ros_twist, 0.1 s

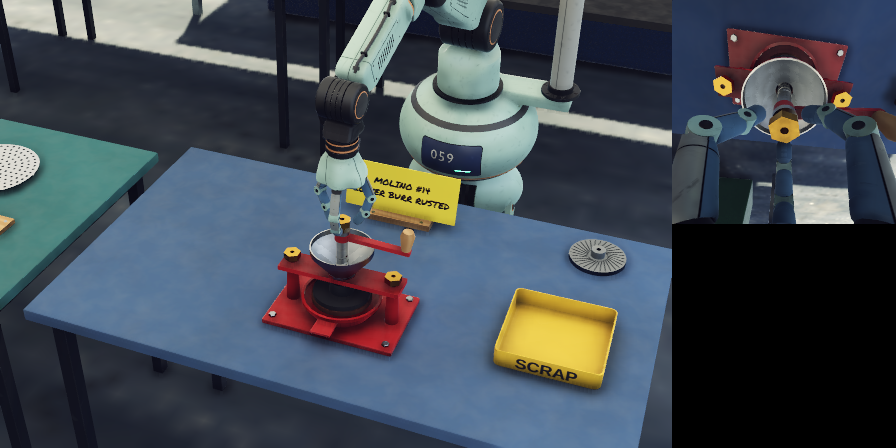R 624 -68 1005, -1 0 -100, 40 92 0, 43, tips 0 -30 147, 25 15 146, -25 14 146. Base. Camera 2041 475 2047, -77 -30 -57, -36 93 0

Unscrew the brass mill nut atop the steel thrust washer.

twist: {linear: {x: 0.000, y: 0.000, z: 0.000}, angular: {x: 0.01, y: 0.00, z: -2.05}}
gripper: {position: 0.044}
thumb: {thumb_x: 0.000, thumb_y: 0.000, thumb_z: 0.000}
index: {index_x: 0.000, index_y: 0.000, index_z: 0.000}
middle: {middle_x: 0.000, middle_y: 0.000, middle_z: 0.000}
cmd_vel: {linear: {x: 0.000, y: 0.000}, angular: {z: 0.00}}
